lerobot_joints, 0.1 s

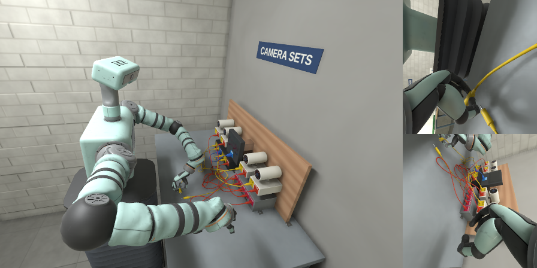R joints 64 114 -80 118 137 -26 -74, 420 -419 192, 44 -20 -88, 42 91 0, 12, tips 14 22 91, 14 56 91, 5 37 62. L joints 64 22 -75 92 131 -84 -97, 288 -79 32, -1 -48 -87, 100 -4 1, 1, tips 15 -29 89, 15 -48 91, 6 -37 54. Torso joints 297. Base. Camera 174 -786 779, 25 84 -48, 96 -26 5
{"right_j1.pos": 63.9, "right_j2.pos": 114.1, "right_j3.pos": -80.1, "right_j4.pos": 118.0, "right_j5.pos": 137.1, "right_j6.pos": -26.4, "right_j7.pos": -74.3, "right_grip.pos": 14, "right_thumb_x.pos": 14.5, "right_thumb_y.pos": 22.5, "right_thumb_z.pos": 90.7, "right_index_x.pos": 14.4, "right_index_y.pos": 56.3, "right_index_z.pos": 91.5, "right_middle_x.pos": 5.3, "right_middle_y.pos": 37.0, "right_middle_z.pos": 62.1, "left_j1.pos": 64.2, "left_j2.pos": 21.7, "left_j3.pos": -75.0, "left_j4.pos": 91.8, "left_j5.pos": 130.8, "left_j6.pos": -83.6, "left_j7.pos": -96.8, "left_grip.pos": 1, "left_thumb_x.pos": 14.7, "left_thumb_y.pos": -29.2, "left_thumb_z.pos": 89.1, "left_index_x.pos": 15.4, "left_index_y.pos": -48.0, "left_index_z.pos": 91.4, "left_middle_x.pos": 5.6, "left_middle_y.pos": -37.2, "left_middle_z.pos": 53.8, "t1.pos": 296.7, "forward.pos": 0.0, "left.pos": 0.0, "turn_left.pos": 0.0}

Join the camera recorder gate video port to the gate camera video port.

{"right_j1.pos": 64.0, "right_j2.pos": 114.3, "right_j3.pos": -79.9, "right_j4.pos": 118.2, "right_j5.pos": 137.0, "right_j6.pos": -26.5, "right_j7.pos": -74.0, "right_grip.pos": 15, "right_thumb_x.pos": 15.0, "right_thumb_y.pos": 21.9, "right_thumb_z.pos": 90.2, "right_index_x.pos": 14.4, "right_index_y.pos": 56.3, "right_index_z.pos": 91.4, "right_middle_x.pos": 5.3, "right_middle_y.pos": 37.0, "right_middle_z.pos": 62.3, "left_j1.pos": 65.9, "left_j2.pos": 30.9, "left_j3.pos": -73.1, "left_j4.pos": 103.6, "left_j5.pos": 127.9, "left_j6.pos": -75.5, "left_j7.pos": -86.4, "left_grip.pos": 0, "left_thumb_x.pos": 15.7, "left_thumb_y.pos": -37.2, "left_thumb_z.pos": 86.1, "left_index_x.pos": 17.4, "left_index_y.pos": -38.0, "left_index_z.pos": 85.4, "left_middle_x.pos": 5.6, "left_middle_y.pos": -38.2, "left_middle_z.pos": 52.2, "t1.pos": 295.9, "forward.pos": 0.0, "left.pos": 0.2, "turn_left.pos": 0.0}
